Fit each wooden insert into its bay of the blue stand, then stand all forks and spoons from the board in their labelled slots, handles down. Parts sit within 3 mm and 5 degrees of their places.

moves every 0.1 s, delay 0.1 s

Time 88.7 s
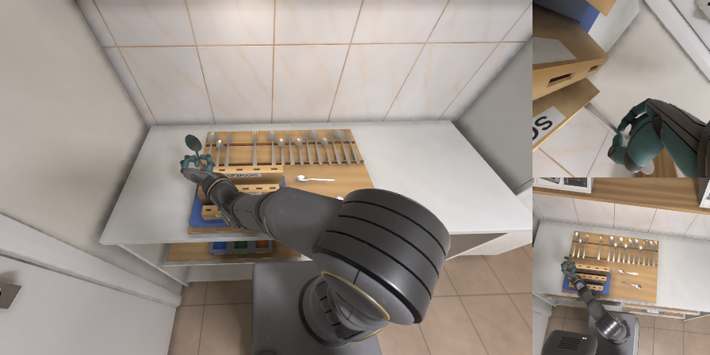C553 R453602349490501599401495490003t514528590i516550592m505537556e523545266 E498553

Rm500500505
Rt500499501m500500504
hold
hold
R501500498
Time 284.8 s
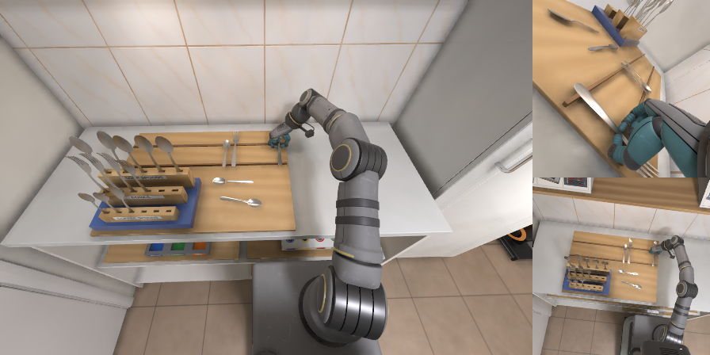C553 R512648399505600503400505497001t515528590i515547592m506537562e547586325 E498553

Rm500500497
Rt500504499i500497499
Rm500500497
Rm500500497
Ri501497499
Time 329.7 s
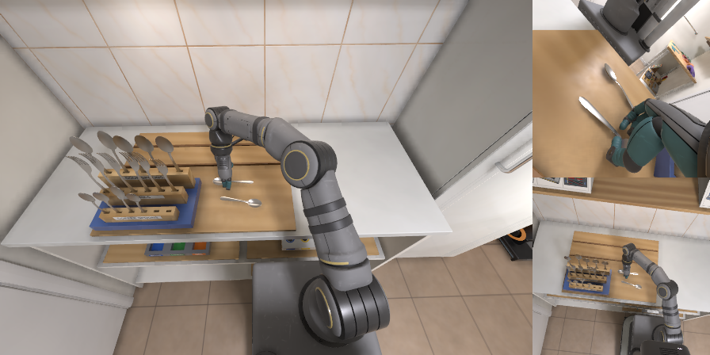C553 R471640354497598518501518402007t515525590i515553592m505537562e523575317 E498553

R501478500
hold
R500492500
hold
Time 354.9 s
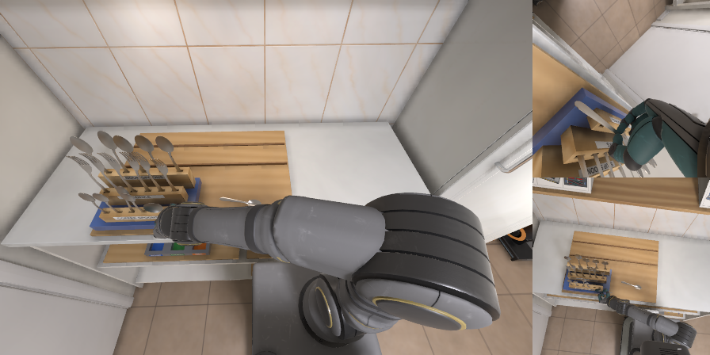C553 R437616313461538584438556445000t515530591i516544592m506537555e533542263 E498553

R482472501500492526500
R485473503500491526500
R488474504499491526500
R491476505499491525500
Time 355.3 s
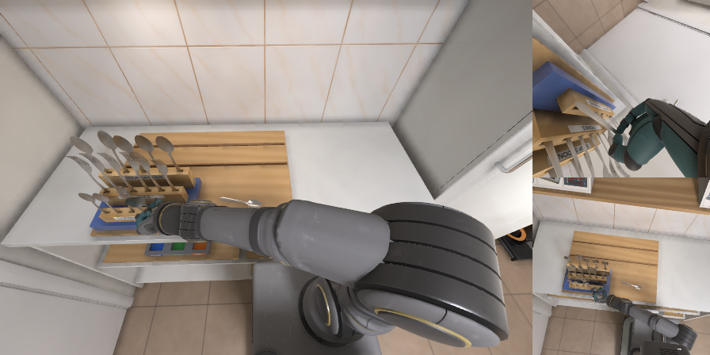C553 R430607312445525580430538440000t515530591i516544592m506537555e533542261 E498553

R493479505499492525500
R494484506500492526500
R496490508500493526500e499506549
R498501510501495525500
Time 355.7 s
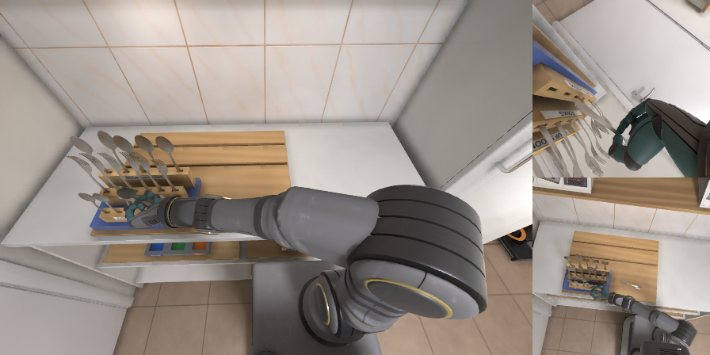C553 R427600313433510574428518433000t515530591i516544592m506537555e533542267 E498553

R500511511502497522500
R501519510502499515500
R501522509501500509500
R501517505
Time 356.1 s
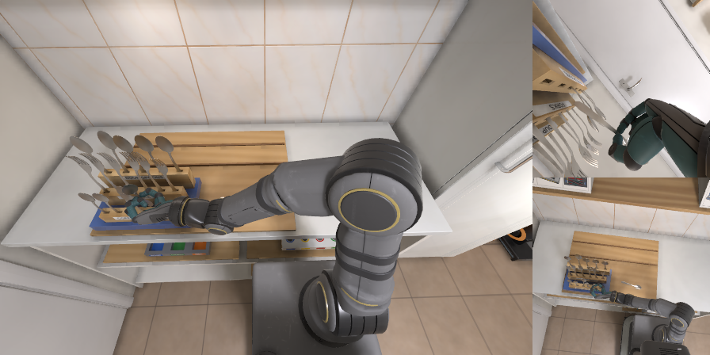C553 R426601316430493571429502429000t515530591i516544592m506537555e532547286 E498553

hold
hold
hold
hold
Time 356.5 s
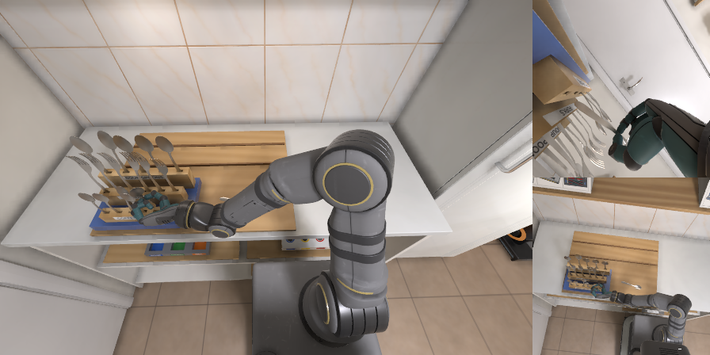C553 R426606317430490571429500430000t515530591i516544592m506537555e531550293 E498553

hold
R500499501498506500500
R499499501497512500500
R498499500496517499500
R498500500495520499500
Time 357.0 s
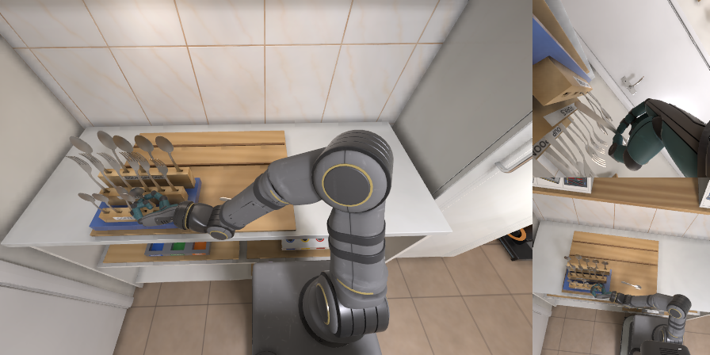C553 R426606317433491574426499433000t515530591i516544592m506537555e530550293 E498553

R498500500495521499500
R498500500494521499500
R498500500494521499500
R498500500494521499500
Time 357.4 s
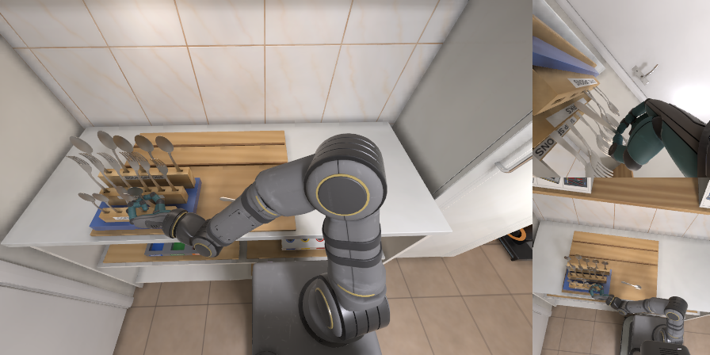C553 R425606318450495586414497450000t515530591i516544592m506537555e526549290 E498553

R498500500495521499500
R498500500495521499500
R498500501494520499500
R498501501494519500500
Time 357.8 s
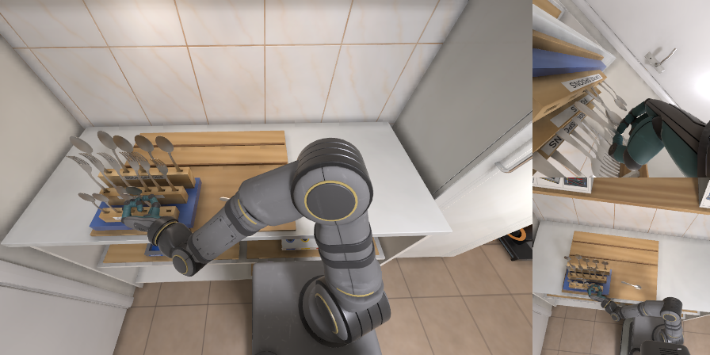C553 R425606318470501595405495470000t515530591i516544592m506537555e521550289 E498553

R499502501496514500500
R500505501498509500500
R501507501499504500500
R501507502499502500500e495506507
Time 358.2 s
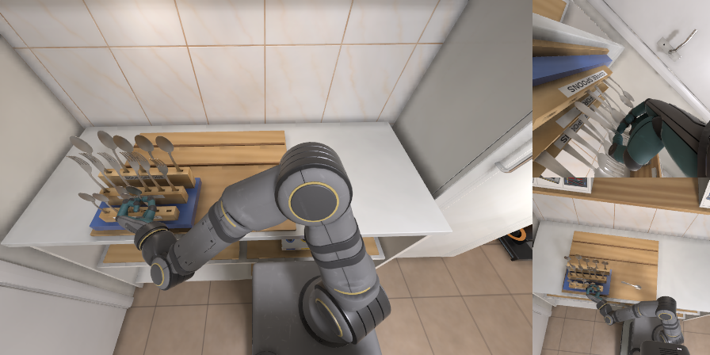C553 R423613322486506599401494486000t515530591i516544592m506537555e514559294 E498553

R501505502e498504506
R501503501499500500500e499503505
hold
hold
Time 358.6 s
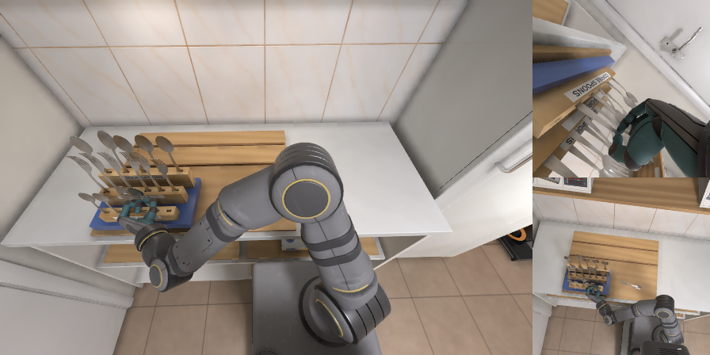C553 R423615322488507599401494488000t515530591i516544592m506537555e513561295 E498553

hold
R501507503498500500500
R501515504496500500500
R501519504497500500500
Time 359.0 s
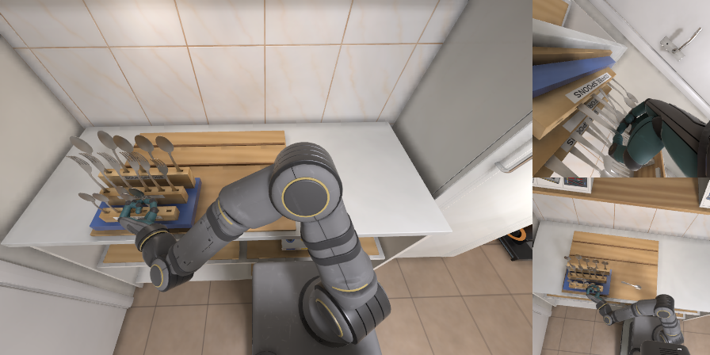C553 R425610319488508599401494488000t515530591i516544592m506537555e515554292 E498553

R501519503499500500500
R501516501501500500500
R501512500
R501507500499500500500
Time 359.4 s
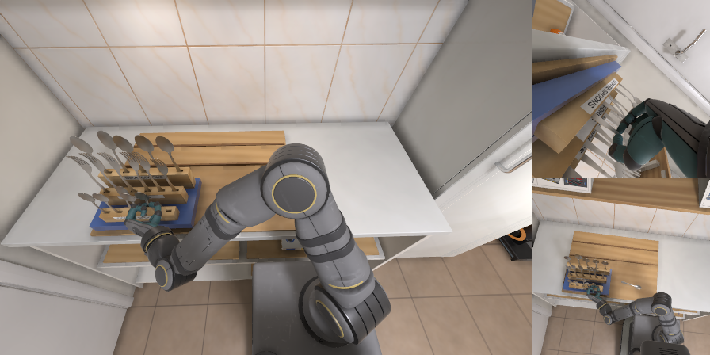C553 R425616319488509599401494488000t515530591i516544592m506537555e512557294 E498553

R501503500497500500500
hold
hold
hold
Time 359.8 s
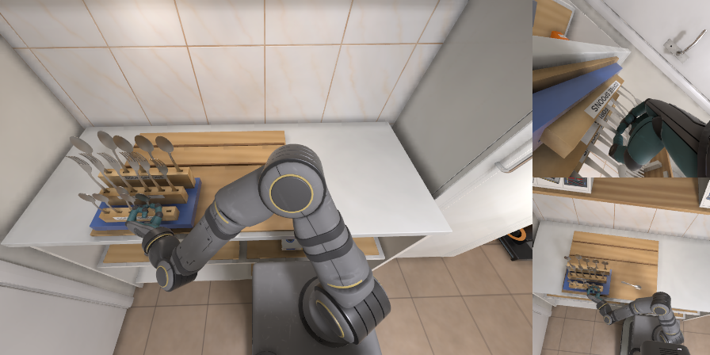C553 R425617319488511599401494488000t514530591i516544592m506537555e512558295 E498553

hold
hold
hold
hold
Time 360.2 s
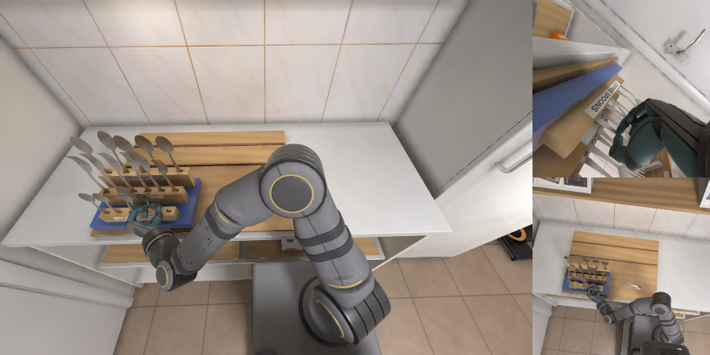C553 R425617319488511599401494489000t514530591i516544592m506537555e512558295 E498553

hold
R501500501
R501500501500504500500
R501500501500507500500
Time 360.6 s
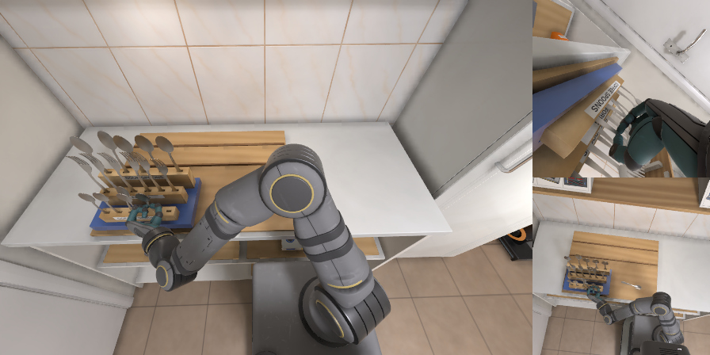C553 R425617319488511599401494489000t514530591i516544592m506537555e512558295 E498553

R501500501500508500500
hold
hold
hold
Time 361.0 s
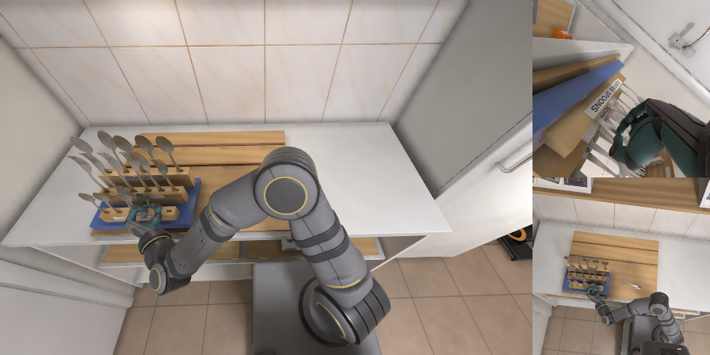C553 R425617319495511599400494495000t514530591i516544592m506537555e510559295 E498553

hold
Rt501502499i500497498
Rt500501500i500499500
Rt500499500i500501500
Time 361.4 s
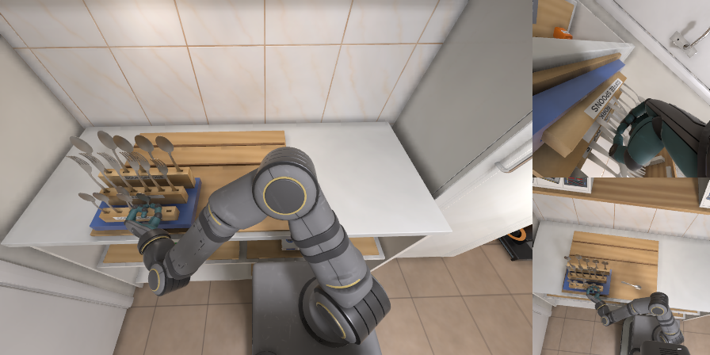C553 R425617319495511599400494496000t514529591i516544592m506537555e509559295 E498553

Rt500498500i500502500
Rt500497500i500502500
Rt501497500i500504500m500500501
Ri500506500m500500504
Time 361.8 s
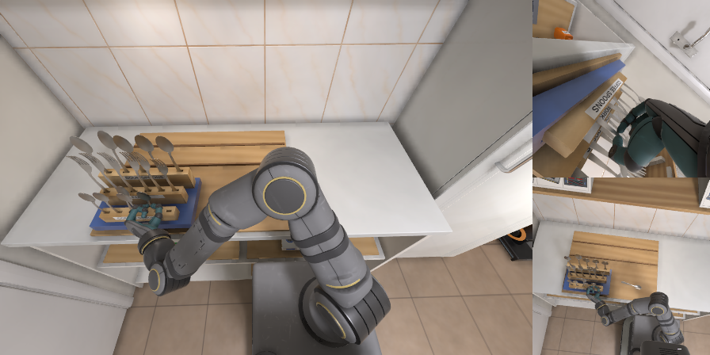C553 R425617319495511599400494496002t513527591i516546592m506537555e509559295 E498553

Rt501500500i499505500m500500505
Rm500500505
hold
Rm500500502
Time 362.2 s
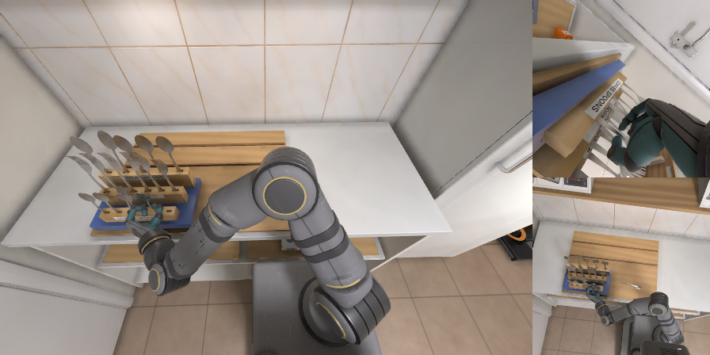C553 R425617319495511599400494496005t514527591i515552592m506537561e509559295 E498553

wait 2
R500499498t500499500i500502500
R501499494
R501499486
R504500481499500500500
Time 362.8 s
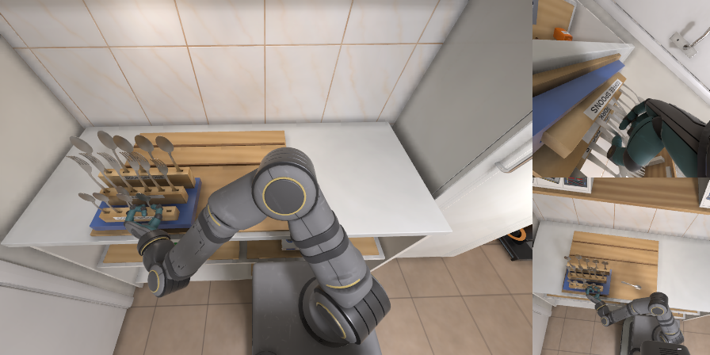C553 R425617318495511599400494496006t514526591i515553592m506537562e509559295 E498553

R514501485496504503500
R527503493493508505500e507495500
R540506504489512509500e514493502
R549508512487514511500e520490504
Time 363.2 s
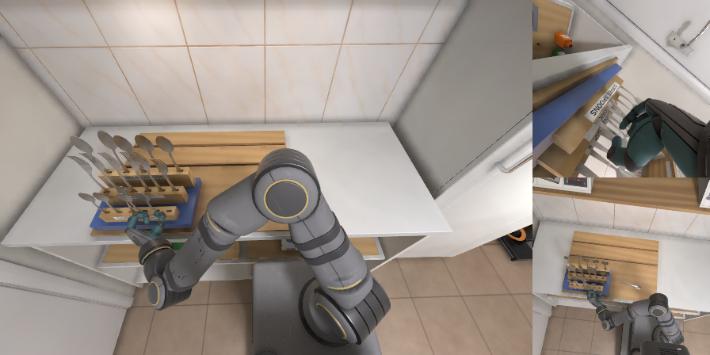C553 R429618314499515599400491500006t514526591i515554592m506537562e509558293 E498553

R551509517486516512500e522490503
R550510519486517513500
R547510520486518514500
R543510520487517515500
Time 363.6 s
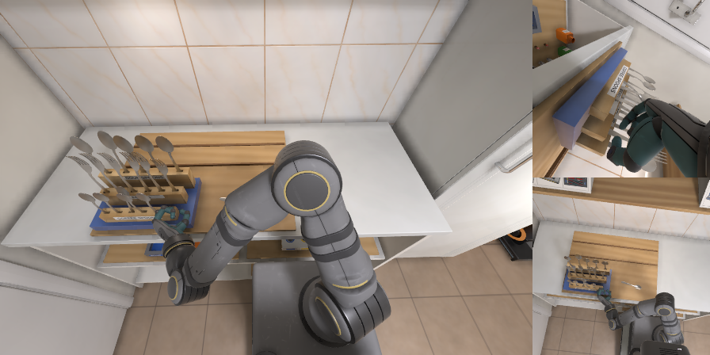C553 R445622319512530595404480518006t514526591i515554592m506537562e515556294 E498553

R540510520487517515500
R537510519487517515500
R534509519487518515500e517497505
R532508518488518515500
